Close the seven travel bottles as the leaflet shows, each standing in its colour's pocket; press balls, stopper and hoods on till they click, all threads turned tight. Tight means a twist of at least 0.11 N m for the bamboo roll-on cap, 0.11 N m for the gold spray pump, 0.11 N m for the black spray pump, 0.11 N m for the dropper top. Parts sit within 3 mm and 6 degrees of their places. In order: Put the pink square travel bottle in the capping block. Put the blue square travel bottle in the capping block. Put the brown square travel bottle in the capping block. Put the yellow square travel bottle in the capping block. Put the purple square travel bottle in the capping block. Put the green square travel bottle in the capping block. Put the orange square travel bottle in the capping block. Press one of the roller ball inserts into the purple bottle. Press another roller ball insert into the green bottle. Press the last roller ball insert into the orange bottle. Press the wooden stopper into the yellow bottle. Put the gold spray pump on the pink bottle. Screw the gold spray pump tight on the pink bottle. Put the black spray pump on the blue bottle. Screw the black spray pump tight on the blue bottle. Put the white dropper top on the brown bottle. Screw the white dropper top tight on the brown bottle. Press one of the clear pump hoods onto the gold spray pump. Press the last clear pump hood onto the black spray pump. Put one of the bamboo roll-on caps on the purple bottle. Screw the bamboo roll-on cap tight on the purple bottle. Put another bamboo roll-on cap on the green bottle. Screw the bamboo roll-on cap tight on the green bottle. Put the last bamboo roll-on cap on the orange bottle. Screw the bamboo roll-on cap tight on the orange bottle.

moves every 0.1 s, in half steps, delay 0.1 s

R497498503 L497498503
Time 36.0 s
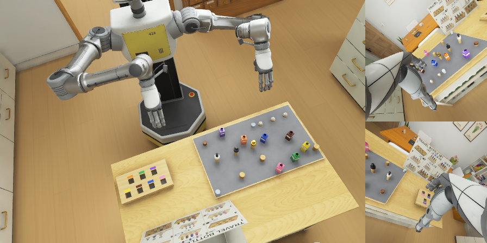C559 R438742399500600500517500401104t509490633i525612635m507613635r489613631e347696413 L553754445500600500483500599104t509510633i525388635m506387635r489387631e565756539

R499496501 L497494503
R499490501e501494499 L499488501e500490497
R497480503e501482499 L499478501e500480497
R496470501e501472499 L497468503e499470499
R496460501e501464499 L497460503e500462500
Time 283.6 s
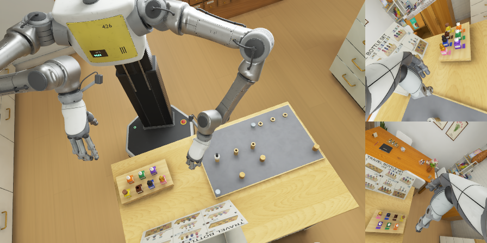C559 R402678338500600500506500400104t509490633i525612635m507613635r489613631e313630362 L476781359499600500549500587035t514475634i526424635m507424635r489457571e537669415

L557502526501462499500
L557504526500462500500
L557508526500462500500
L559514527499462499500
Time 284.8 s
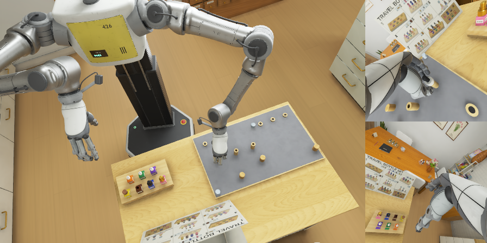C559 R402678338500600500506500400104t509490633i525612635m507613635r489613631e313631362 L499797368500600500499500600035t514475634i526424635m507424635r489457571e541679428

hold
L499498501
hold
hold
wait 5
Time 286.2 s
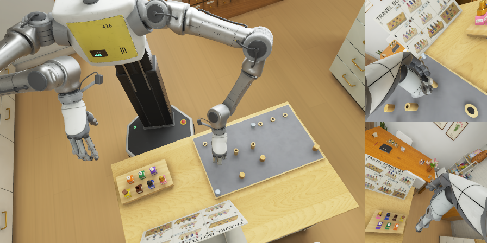C559 R402678338500600500506500400104t509490633i525612635m507613635r489613631e313631362 L498798368500600500499500600027t515471634i526428635m507428635r489457571e541680428

Lt500498500i500505500m500504500
Lt500497500i500505500m500504500
Li500505500m500504500
Lt500501501i500501500m500504501
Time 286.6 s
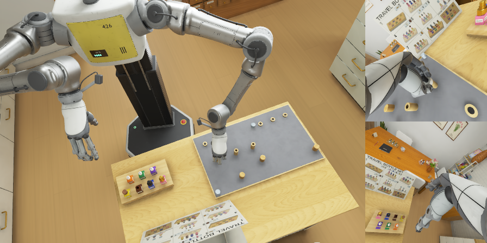C559 R402678338500600500506500400104t509490633i525612635m507613635r489613631e313631362 L498798368500600500499500600020t515470634i526434636m507433635r489457571e541680428

Lm500504500
L499492501t500496499i499503499m500500499
L499484501t501488497i499506498m500502498r500500498
L499468501t501488497r500500497
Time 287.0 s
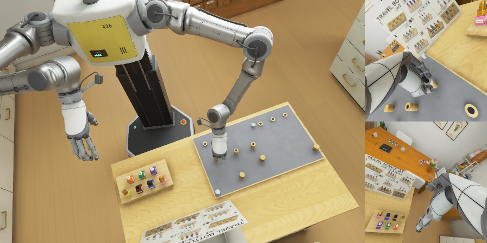C559 R402678338500600500506500400104t509490633i525612635m507613635r489613631e313631362 L498797368500600500499500600019t515470634i526436635m507434635r489457571e541679428

L496454501t501489497i499506498m500504498r500500497
L494438500t501489497i499507498m500505498r500500497
L483430497500496500500t501488497r500500497e504450496
L454434483500488500500t501488497r500500497e492464469
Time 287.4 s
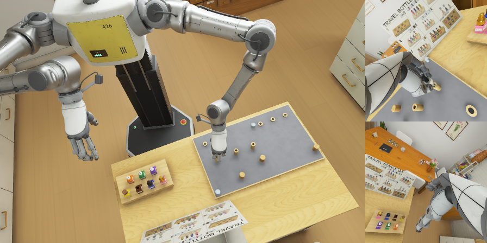C559 R402678338500600500506500400104t509490633i525612635m507613635r489613631e313631362 L498787367500600500499500600017t515468634i526436635m507435635r489456567e542673429

L422448472500482500500t501486497i498508498m500506498r500499497e479492443
L402466466500478500500t501484495i498509497r500499497e466518423
L396476463501476499500t501484495m499507497r500499497
L395480461501476499500t501484495r500499498
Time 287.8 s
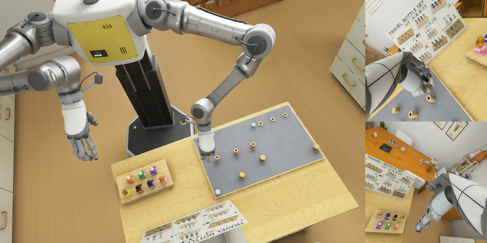C559 R402678338500600500505500400104t509490633i525612635m507613635r489613631e313631362 L482778362499600500485500599016t516468634i526436636m507435635r489455563e539670420

L394484463499476499500t501484496i498510497r500499498e439538406
L394484463499476499500t501484496r500498499
L392484464499476499500t501484495
L392484461500476500500t501484495e413538414
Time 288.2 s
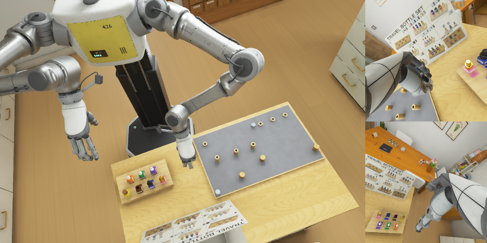C559 R402678338500600500506500400104t509490633i525612635m507613635r489613631e313631362 L461775353499600500468500595016t516468634i527436636m506435635r489454560e528677402

L394484463500476500500t501484495e405534416
L392484461500476497500t501484495i497510496e398532420
L394484463500476497500t501484495e396532430
L395482461499476499500t501484495e394524437
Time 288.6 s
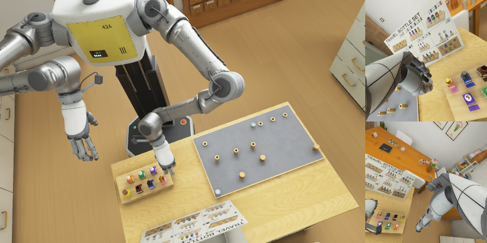C559 R402678338500600500505500400104t509490633i525612635m507613635r489613631e313631362 L440772345500600500453500588016t516468634i526436636m506435635r489453560e509684386

L396484463500476500500t501484496m500506498e391524446
L395490461500476500500t501484495e388526454
L396496463500476500500t501484495e385528463
L410510469497480500500t501484495e393530474
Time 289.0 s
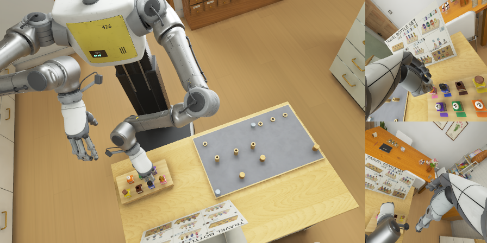C559 R402678338500600500505500400104t509490633i525612635m507613635r489613631e313630362 L418770337500600501438499578016t515468634i526436635m506435635r489453560e487690375

L427522475497484500500t501484495
L451532483497490500500t501484495
L472536491499494501500t501484496
L490530498499496501500t501484496
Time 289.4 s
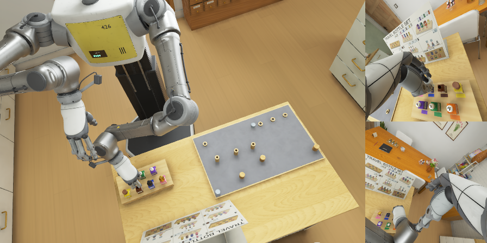C559 R401678338500600500506500400104t509490633i525612635m507613635r489613631e313630362 L404775332500600500430500571016t515468634i526436635m506435635r489453560e469696371

L497518503t501484496
L500506503t501483495
L501502501t501483495
Lt500483495
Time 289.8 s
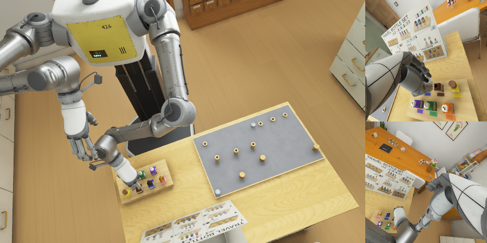C559 R402678338500600500506500400104t509490633i525612635m507613635r489613631e313630362 L403779332500600500429500570016t515468634i526436635m506435635r489453560e466699372

Lt500484495
Lt500484495
Lt500484495
Lt500484495
Lt500484495
Lt500484495
L501498501t500484495
Lt500484495
Lt500484495
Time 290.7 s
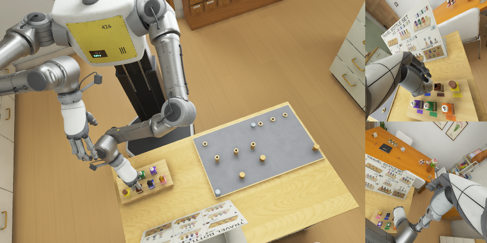C559 R402678338500600500506500400104t509490633i525612635m507613635r489613631e313630362 L404779332500600500429500570016t515468634i526436635m506435635r489453560e466699372

Lt500484495
Lt500484495
L501500501t500484496
L504502499t500484496
L504506499t500484495
L503508500t500483495
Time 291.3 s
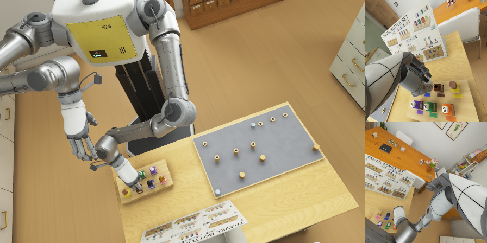C559 R402678338500600500506500400104t509490633i525612635m507613635r489613631e313630362 L404780331500600500429500570016t515468634i526437635m506435635r489453560e466699372

L500508503t499483495
L500508503t499484495
L500510503t499484495
L500510503t499484495e493500498
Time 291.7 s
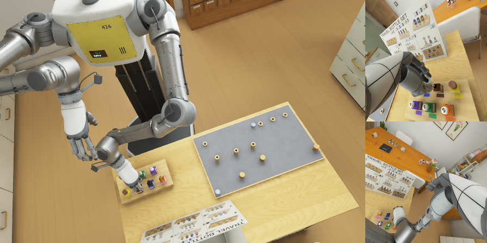C559 R402678338500600500506500400104t509490633i525612635m507613635r489613631e313630362 L404782331500600500429500570016t515468634i526436635m506435635r489453560e466700373

L500510503t499484495
L500508503t499484495
L501510504t499484495
L501510504t499484495
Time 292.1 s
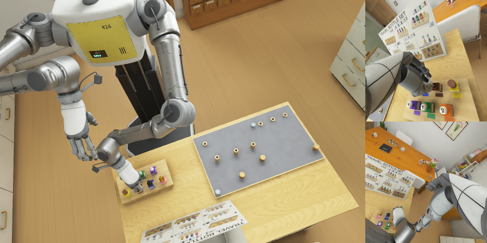C559 R402678338500600500506500400104t509490633i525612635m507613635r489613631e313631362 L404784331500600500429500570016t515468634i526436635m506435635r489453560e465701373

L500510503t499484495
L500508503t499484495
L501508501t499484495m500505498
L501510501t499484495
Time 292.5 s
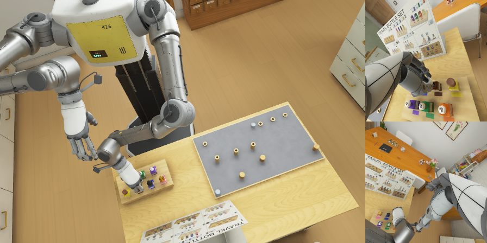C559 R402678338500600500506500400104t509490633i525612635m507613635r489613631e313631362 L404787331500600500429500570016t515468634i526436635m506435635r489453560e465703373

L500510503t499484495
L500508503t499484495
L500508503t499484495
L500510503t498484495
